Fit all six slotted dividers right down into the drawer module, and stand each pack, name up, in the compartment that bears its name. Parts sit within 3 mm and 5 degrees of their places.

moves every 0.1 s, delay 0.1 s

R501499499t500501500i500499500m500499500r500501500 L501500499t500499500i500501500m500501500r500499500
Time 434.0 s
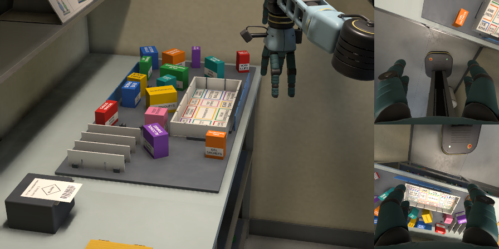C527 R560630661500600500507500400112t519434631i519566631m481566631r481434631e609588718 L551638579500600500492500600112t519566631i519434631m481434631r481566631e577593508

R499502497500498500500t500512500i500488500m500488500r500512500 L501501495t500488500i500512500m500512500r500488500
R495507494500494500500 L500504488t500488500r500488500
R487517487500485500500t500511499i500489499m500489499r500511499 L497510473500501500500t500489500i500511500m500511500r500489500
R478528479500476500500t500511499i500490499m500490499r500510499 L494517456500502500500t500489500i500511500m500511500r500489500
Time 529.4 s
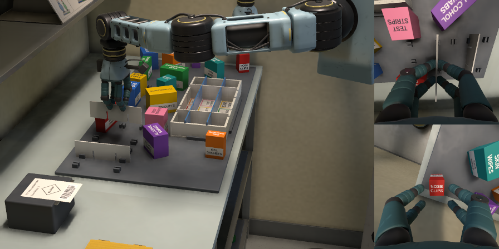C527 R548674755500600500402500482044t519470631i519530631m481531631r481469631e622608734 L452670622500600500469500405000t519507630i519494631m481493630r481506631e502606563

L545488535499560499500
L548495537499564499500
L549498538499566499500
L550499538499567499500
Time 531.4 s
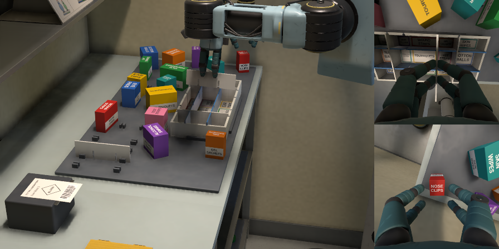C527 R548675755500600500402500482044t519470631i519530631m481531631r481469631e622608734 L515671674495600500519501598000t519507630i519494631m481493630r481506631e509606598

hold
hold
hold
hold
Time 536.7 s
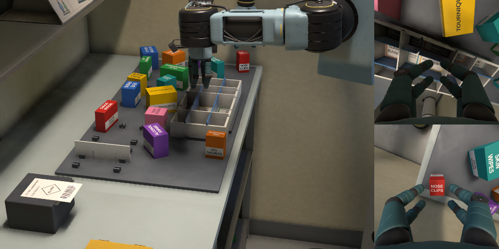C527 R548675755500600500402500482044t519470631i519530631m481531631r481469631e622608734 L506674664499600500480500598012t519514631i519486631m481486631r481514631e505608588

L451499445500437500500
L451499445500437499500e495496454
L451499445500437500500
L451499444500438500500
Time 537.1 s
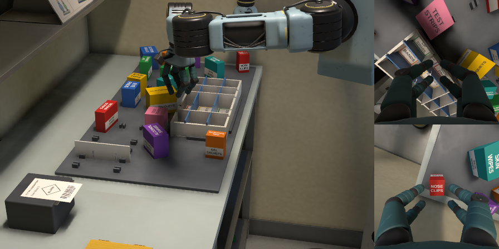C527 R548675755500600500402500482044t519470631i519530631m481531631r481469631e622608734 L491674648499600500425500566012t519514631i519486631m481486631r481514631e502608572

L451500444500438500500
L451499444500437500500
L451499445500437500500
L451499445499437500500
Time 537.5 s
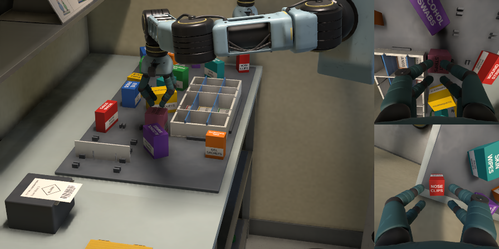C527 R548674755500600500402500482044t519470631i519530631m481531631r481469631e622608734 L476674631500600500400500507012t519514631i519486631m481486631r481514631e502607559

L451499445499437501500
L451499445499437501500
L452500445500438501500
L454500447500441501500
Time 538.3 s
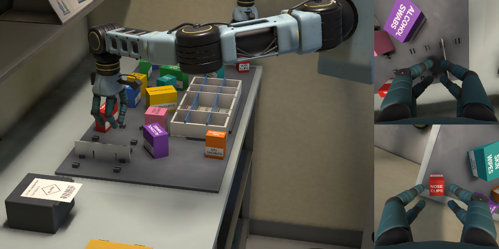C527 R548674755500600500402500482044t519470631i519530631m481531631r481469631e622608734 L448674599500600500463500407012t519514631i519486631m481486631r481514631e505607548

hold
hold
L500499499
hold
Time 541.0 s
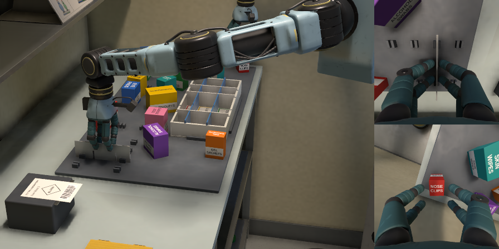C527 R548674755500600500402500482044t519470631i519530631m481531631r481469631e622608734 L445688595500600500479499402005t519511631i519490632m481490631r481511631e505612552

Lt500494500i500505500r500495500
Lt500498498i500504498m500504498r500496498
Lt500493496i500513493m500513493r500488494
Lt500487492i500522487m500521487r500480488
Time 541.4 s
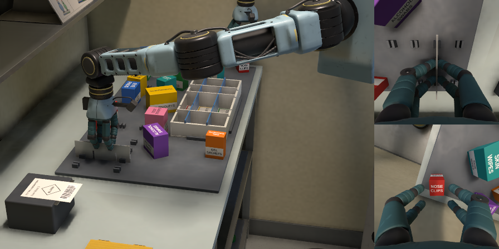C527 R548674755500600500402500482044t519470631i519530631m481531631r481469631e622608734 L445688596500600500479499402000t519508632i519492632m481492632r481508632e505612552

L501498500t500485492i500523486m500523486r500477487
L502490500m500522487
L502480500
L502461500500501500500
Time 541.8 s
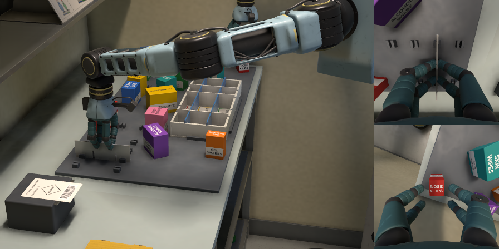C527 R548674755500600500402500482044t519470631i519530631m481531631r481469631e622608734 L445688596500600499479499402000t519507630i519494631m481494631r481507630e505612552

L504446502500504499500
L511440508500513499500
L520445515500525499500
L531460524499540499500
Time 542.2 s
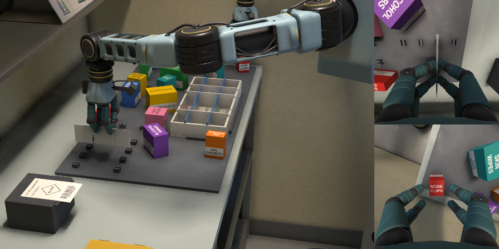C527 R548674755500600500402500482044t519470631i519530631m481531631r481469631e622608734 L446674596500600500475500403000t519507630i519494631m481494631r481507630e505607549

L540476531499552499500
L546488536499560499500
L549495539499564499500
L551498540499566499500e496497512
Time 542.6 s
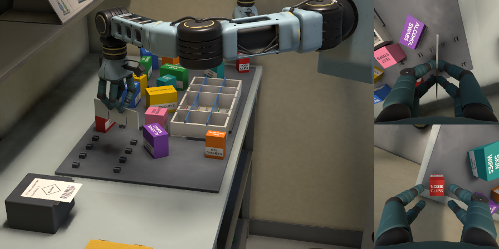C527 R548674755500600500402500482044t519470631i519530631m481531631r481469631e622608734 L455665605500600499435499424000t519507630i519494631m481494631r481507630e505604547

L551499540499567499500
L551500540499567499500
L551500540499567499500
L551500540499566499500
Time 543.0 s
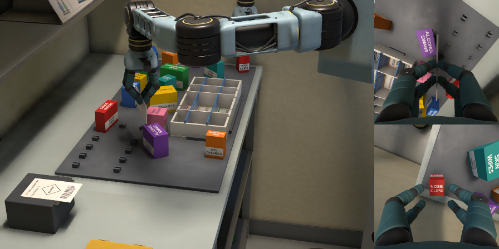C527 R548674755500600500402500482044t519470631i519530631m481531631r481469631e622608734 L470664617499600497401499484000t519507630i519494631m481494631r481507630e504603550

L551500540499566499500
L551500539499566500500
L550500539499567500500e496499530
L550500539499567500500e497499533
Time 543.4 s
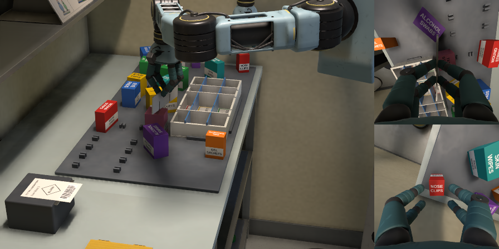C527 R548675755500600500402500482044t519470631i519530631m481531631r481469631e622608734 L485664630498600497414500551000t519507630i519494631m481494631r481507630e503604557

L550499539499566500500e498498537
L549500539500565500500e499497536
L547502537500562500500e501500537
L540510531500553500500
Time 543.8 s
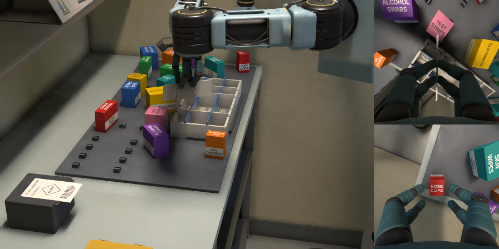C527 R548675755500600500402500482044t519470631i519530631m481531631r481469631e622608734 L500664642495600498466501594000t519507630i519494631m481494631r481507630e502603567

L532518523500542500500
L521523514501527500500
L511522507501515500500
L505515502
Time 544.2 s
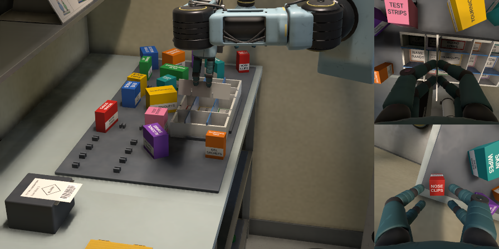C527 R548675755500600500402500482044t519470631i519530631m481531631r481469631e622608734 L510669651494600500515501599000t519507630i519494631m481494631r481507630e502605576

hold
L501503499
hold
hold
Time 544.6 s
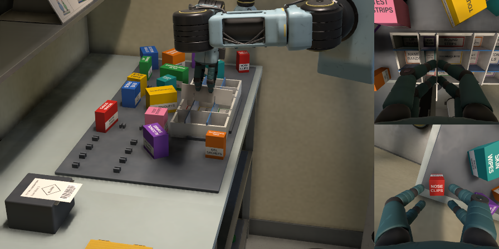C527 R548675755500600500402500482044t519470631i519530631m481531631r481469631e622608734 L511673652495600501521501598000t519507630i519494631m481494631r481507630e502606577

hold
Lt500487493
hold
hold
L499500498
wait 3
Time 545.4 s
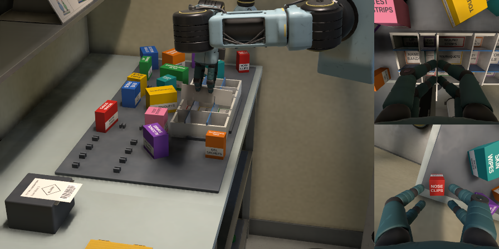C527 R548675755500600500402500482044t519470631i519530631m481531631r481469631e622608734 L511673652495600501521500598000t519508630i519494631m481494631r481507630e502607577

L501499499
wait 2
L500500499
L499501498
L499502498500499500500
L499504498
L500506498
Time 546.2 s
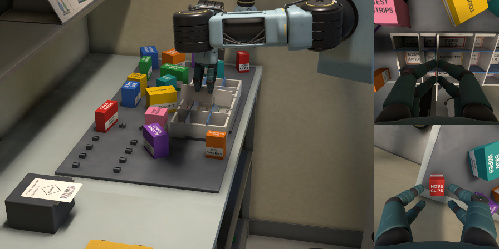C527 R548675755500600500402500482044t519470631i519530631m481531631r481469631e622608734 L511673652495600501521500598000t519508630i519494631m481494631r481507630e502607576

L500507499
L500508499
L501508499
L502506499
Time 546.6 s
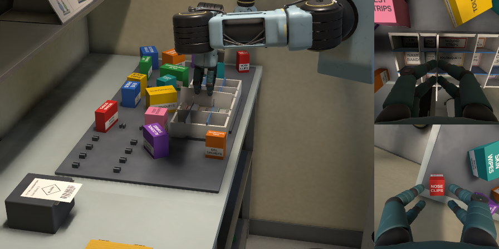C527 R548675755500600500402500482044t519470631i519530631m481531631r481469631e622608734 L511675652495600500520501598000t519508630i519494631m481494631r481507630e502608577

L503504498
L502503498500500499500
L500504499499500497500
L499506499499500496500
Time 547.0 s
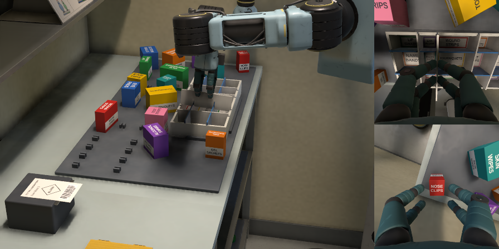C527 R548675755500600500402500482044t519470631i519530631m481531631r481469631e622608734 L511677652495600501520501598000t519508630i519494630m481494631r481507630e503608577

L499507499499500496500
L499507499t500487494m500522486r500478487
L499507499500500497500
L499507499
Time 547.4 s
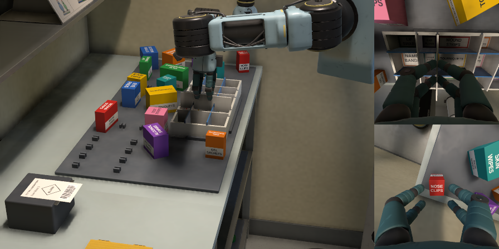C527 R548675755500600500402500482044t519470631i519530631m481531631r481469631e622608734 L510679652498600500520501598000t519508630i519494630m481494631r481507630e503610577

L500508499500500499500
L500508499
L500508499
L500508499
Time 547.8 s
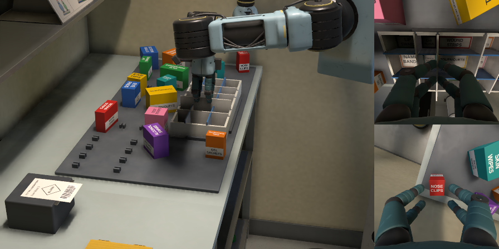C527 R548675755500600500402500482044t519470631i519530631m481531631r481469631e622608734 L510681652500600499520501598000t519508630i519494630m481494630r481507630e503611577

L500508499
L500507499
L500507499
L501507499
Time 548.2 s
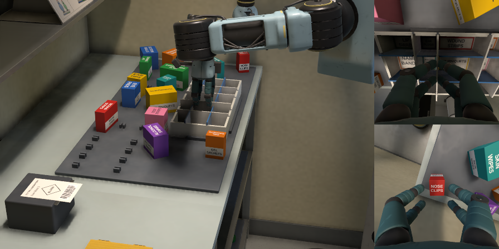C527 R548675755500600500402500482044t519470631i519530631m481531631r481469631e622608734 L510684652500600499520501598000t519508630i519494630m481494630r481507630e503612578

L501507499
L501507499
hold
L500503499
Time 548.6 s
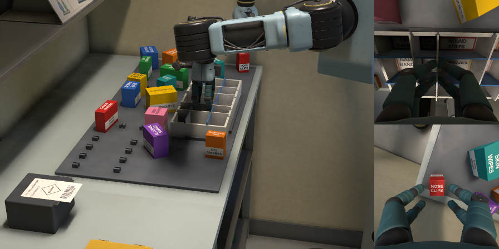C527 R548675755500600500402500482044t519470631i519530631m481531631r481469631e622608734 L510686652500600499520501598000t519508630i519494630m481494630r481507630e503613578

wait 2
L500500499t500489495i500519489m500519489r500481489
Lt500496498i500508496m500508496r500492496
L500499499t500501500i500499500m500499500r500501500
L500497499t500503500i500497500m500497500r500503500
L500491498t500504500i500496500m500496500r500504500
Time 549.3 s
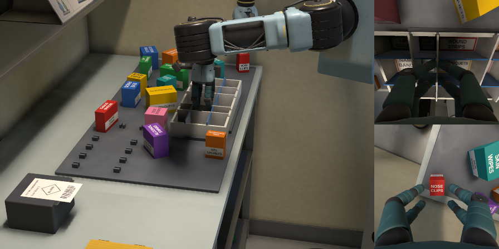C527 R548675755500600500402500482044t519470631i519530631m481531631r481469631e622608734 L510687652500600499520501598000t519509630i519493631m481493631r481508631e503613578

L499482497500501500500
L494470490500505501500t500501500i500496500m500496500
L487461480501511502500t500501500i500496500r500502500
L476465465501520503500m500497500
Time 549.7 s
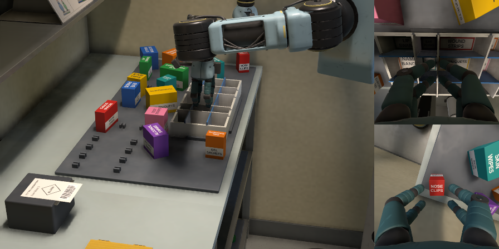C527 R548675755500600500402500482044t519470631i519530631m481531631r481469631e622608734 L510683651500600499521501598007t519512630i519489631m481489631r481512631e503611577

L467475452502528504500
L459487441502533505500
L455494435503537505500t500501500
L454498432503538505500
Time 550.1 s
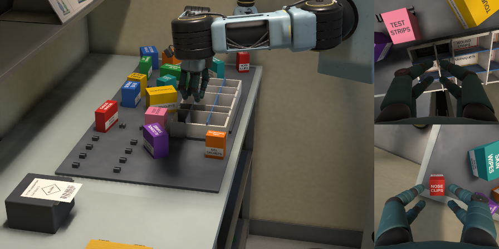C527 R548675755500600500402500482044t519470631i519530631m481531631r481469631e622608734 L501674640496600502544500590010t519513630i519486631m481486631r481513631e502606562

L453499432504539505500
L455499435504537505500
L458499439504535504500
L467499451504528503500
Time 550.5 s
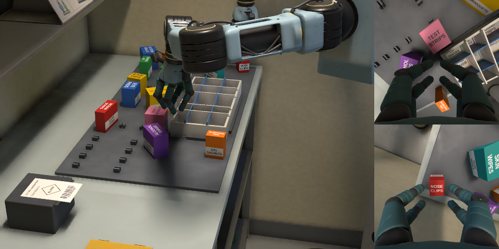C527 R548674755500600500402500482044t519470631i519530631m481531631r481469631e622608734 L487673619493599509575500566011t519514630i519486631m481486631r481513631e507605541

L475500464503521502500
L486500479
hold
L498499496500502501500
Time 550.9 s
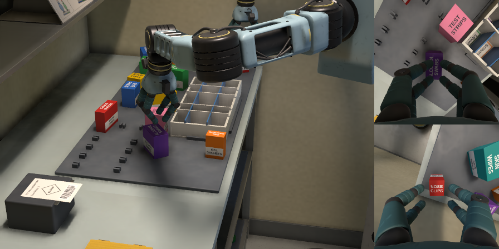C527 R548674755500600500402500482044t519470631i519530631m481531631r481469631e622608734 L478673607493599514589500545011t519514630i519486631m481486631r481513631e513605530

hold
hold
hold
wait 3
L502500501
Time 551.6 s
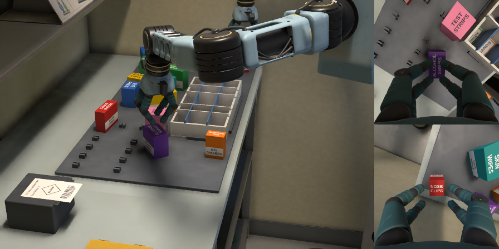C527 R548674755500600500402500482044t519470631i519530631m481531631r481469631e622608734 L477673606493599514590500543011t519514630i519486631m481486631r481513631e514604529

hold
hold
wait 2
L501504499t500513500i500487500m500487500r500514500
L500509499t500520500i500480500m500480500r500520500
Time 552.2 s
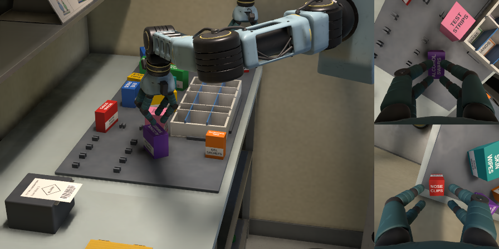C527 R548674755500600500402500482044t519470631i519530631m481531631r481469631e622608734 L478673606493599514590500543011t519514630i519486631m481486631r481513631e514605530

L500513499t500516500
L500515499m500490500r500510500e497499504
L500517500e497501505
L500518500
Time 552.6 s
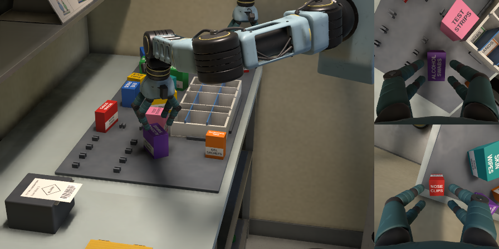C527 R548674755500600500402500482044t519470631i519530631m481531631r481469631e622608734 L478677606493599514590500543048t519532631i519468631m481468631r481532631e513605530

L501517500
L501513499
L501508499
hold
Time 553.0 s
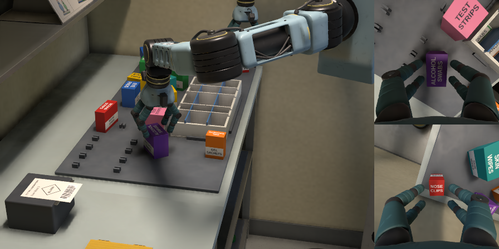C527 R548674755500600500402500482044t519470631i519530631m481531631r481469631e622608734 L477682606493599514590500543050t519533631i519466631m481467631r481533631e513606531

hold
hold
hold
L501500500t500495500i500505500m500505500r500495500
L501501500
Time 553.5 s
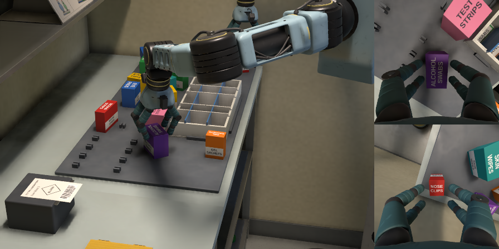C527 R548674755500600500402500482044t519470631i519530631m481531631r481469631e622608734 L477683606493599514590500543050t519533631i519467631m481467631r481533631e513606531

Li500505500m500505500r500495500
Lt500496500i500505500m500505500r500495500
Lt500496500i500505500m500505500r500495500
L501497499t500499500i500502500m500502500r500498500
L501490499t500497499i500507498m500507498r500493498
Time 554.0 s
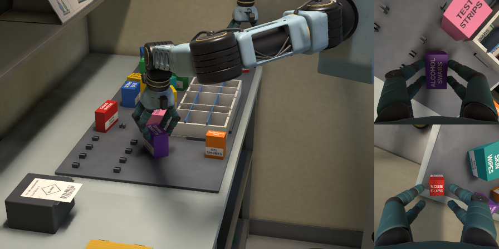C527 R548674755500600500402500482044t519470631i519530631m481531631r481469631e622608734 L477683606493599514590500543039t519527631i519472631m481472631r481528631e513606532

L501480500
L504462504500501500500i500506499
L509447512500503500500m500506499r500494499
L519443526500506500500
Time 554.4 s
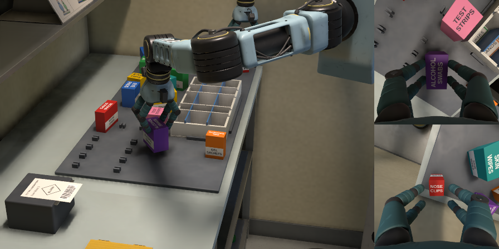C527 R548674755500600500402500482044t519470631i519530631m481531631r481469631e622608734 L478677606493599514590500543039t519527630i519473631m481473631r481527631e513605531

L529449542500509500500
L539464558500513500500e479490539
L546479568500515500500e475493553
L550490574500516500500e477494563
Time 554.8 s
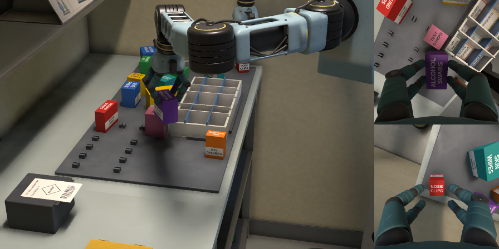C527 R548674755500600500402500482044t519470631i519530631m481531631r481469631e622608734 L486662619494599515594501534039t519527630i519472631m481473631r481528631e510602535

L552496577500517500500
L553499577500517499500
L554500578501517499500
L554500578501517499500
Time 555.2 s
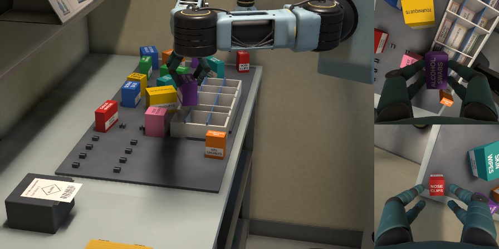C527 R548675755500600500402500482044t519470631i519530631m481531631r481469631e622608734 L500661643497599515599501517039t519527630i519472631m481473631r481528631e503601555

L554500578501517500500
L554500578501517500500
L554500578501517500500
L553500577501517500500
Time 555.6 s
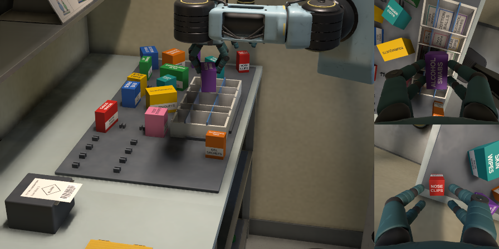C527 R548675755500600500402500482044t519470631i519530631m481531631r481469631e622608734 L516661667500599515600500500039t519527630i519472631m481473631r481528631e503601580

L550501573501516500500
L543506562502514500500
L534512548502511500500
L522516530
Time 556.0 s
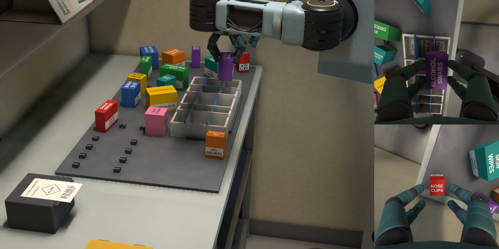C527 R549675755500600500402500482044t519470631i519530631m481531631r481469631e622608734 L530662689502599514599500483039t519527630i519472631m481473631r481528631e511603604

L511517515
L504512506
hold
L500503499
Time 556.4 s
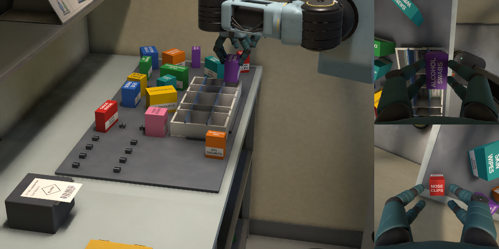C527 R548675755500600500402500482044t519470631i519530631m481531631r481469631e622608734 L534667695503599515598500479039t519527630i519472631m481473631r481528631e517605611

hold
hold
hold
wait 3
L500499498
